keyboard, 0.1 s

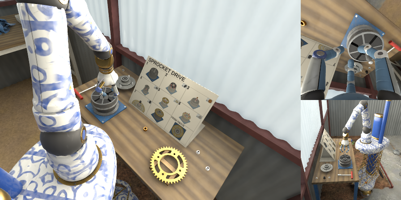R -156 600 615, 1 100 8, -71 -5 71, 40, tips 0 -27 146, 25 14 147, -24 14 147. Base. Camera 756, 5 72 69, 100 -7 0

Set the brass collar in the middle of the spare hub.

> d20 f6 s11 i3 e2 l1 x5 thumb 0 0 1 index 1 1 2 middle -2 1 2
